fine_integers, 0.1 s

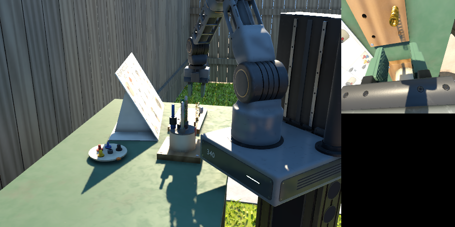R -47 -442 153, 0 0 -100, -71 70 0, 38. Base. Camera 759 677 561, -49 -80 -34, -85 52 0
-4735,-44217,15286,-12133,28957,-33,3824,0,0,0

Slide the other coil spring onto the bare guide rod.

-6571,-46133,13600,-12172,29024,-111,3824,9,0,-4
